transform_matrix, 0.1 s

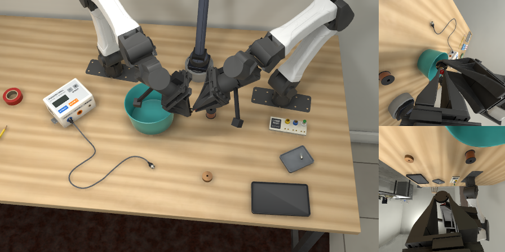R 279 20 169, -5 76 -65, -97 -19 -15, 29. L 273 52 182, 21 -80 -57, 14 -55 82, 10. Camera 926 191 1188, -50 -13 -86, -22 98 -1
right matrix: 0.236 -0.970 -0.054 0.279 -0.619 -0.193 0.762 0.020 -0.749 -0.146 -0.646 0.169; gripper: 0.029
left matrix: 0.969 0.137 0.208 0.273 0.249 -0.553 -0.796 0.052 0.006 0.822 -0.569 0.182; gripper: 0.010

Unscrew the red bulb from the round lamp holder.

right matrix: 0.232 -0.971 -0.050 0.280 -0.621 -0.188 0.761 0.020 -0.749 -0.146 -0.647 0.169; gripper: 0.024
left matrix: 0.953 0.216 0.211 0.274 0.295 -0.524 -0.799 0.053 -0.062 0.824 -0.564 0.182; gripper: 0.007
